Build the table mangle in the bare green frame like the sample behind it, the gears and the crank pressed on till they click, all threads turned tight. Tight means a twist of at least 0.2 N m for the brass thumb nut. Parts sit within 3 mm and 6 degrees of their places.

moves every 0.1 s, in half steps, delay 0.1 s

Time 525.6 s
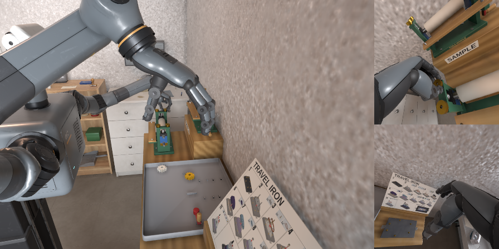C526 R496548347500600500598500479096t517487622i529606623m506607625r482607621e418546294 L465648600500600499403499478015t517469622i525437625m506438624r487458557e383613531

L500498500500556500500t500501500i500499500m500499500r500501501
L498498500500526500500t500501500i500499500m500498500
L498498500500492500500t499500500i500498500m500497500
L498498498500460500500t499501500i500498500m500497500
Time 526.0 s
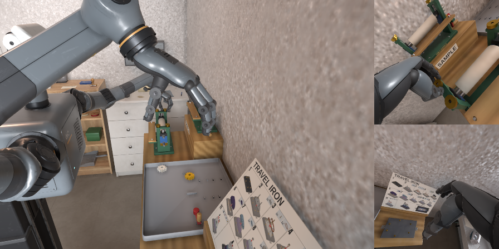C526 R496548347500600500598500479096t517487622i529606623m506607625r482607621e418546294 L466647600500600499401500511020t518472623i525435625m506436624r487459558e394606532

L500500498500430500500t499504500i501495499m500494500r500501503e437550487
L500500500500408500500r500501506e445560478
L500500500500394500500i500497500m500497501
L502500500500388500500r500500505
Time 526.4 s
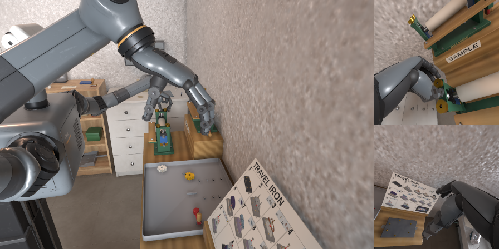C526 R496548347500600500598500479096t517487622i529606623m506607625r482607621e418546294 L465647600499600499410499456029t517475623i526430624m506431624r487460562e383615530

L504500500500386500500i500501500r500500503
L504500500502384500500i500501500
L504500500502384500500t500500501r500500501
L502500502500384502500r500500501
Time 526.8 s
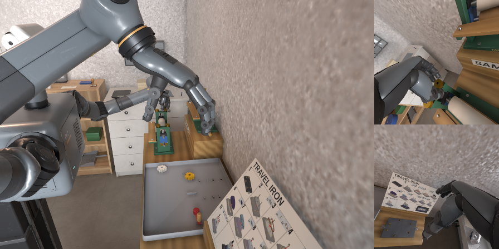C526 R496548347500600500598500479096t517487622i529606623m506607625r482607621e418546294 L465647600500600499473499404030t517476623i526430625m506431625r487460566e385622527

L502500502500384502500
L502500500500384502500
L502500498500394502500t500494500i499505500m500506500
L500498498500414504500
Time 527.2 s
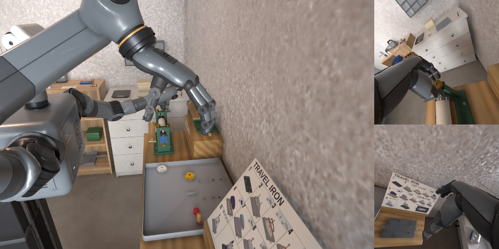C526 R496548347500600500598500479096t517487622i529606623m506607625r482607621e418546294 L466648600501600499554499416029t516476624i526430625m506431625r487460567e407620524

L498498498500440504500t500494500i499506500m500502500
L498498498500470502500t500499500i499506500m500499499
Lt501494498i500503499m500504498
Lt503477492i499511496m500513495r500500498
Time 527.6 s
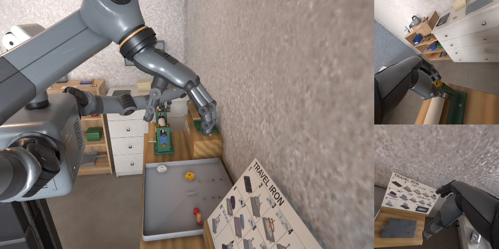C526 R496548347500600500598500479096t517487622i529606623m506607625r482607621e418546294 L466647600500600499581500441022t516472624i525436625m506433625r487460567e424610520

Lt504467487i499515494m500517494r500500497
Lt505467486i499516494m500514494
L498498500500502500500t506462482i499518493m500516493r500500497
L498498500500520500500t505468486i499516494m500514494r500500497
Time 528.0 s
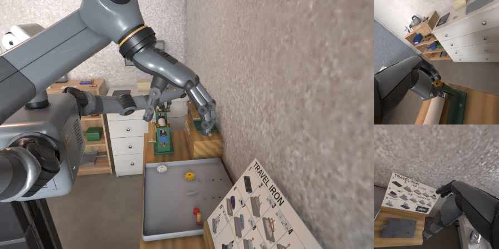C526 R496548347500600500598500479096t517487622i529606623m506607625r482607621e418546294 L466648600500600499581500441016t515470623i525437624m506438624r487460564e424610520

L498498500500544500500t505471488i499515495m500512495
L498498500500572498500t505469487i499516494m500514494r500500497
L496498500498594498500t506465484i499518493m500516493e385548523
L498498500500606500500t507462481i498520492m500517492r500500497
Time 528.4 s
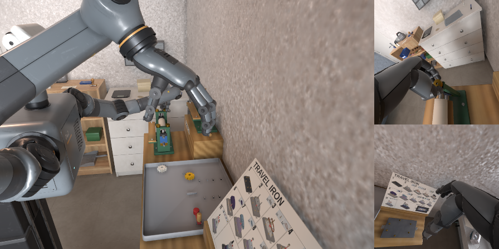C526 R496548347500600500598500479096t517487622i529606623m506607625r482607621e418546294 L466648600500600499552499414016t516469623i525436625m506438624r487460560e413618522

L498498500500610500500t507460479i498521491m500518491r500499498
L498498500500610498500r500499498
L498498500500610498500t506461480i498522491
L498498500500606500500
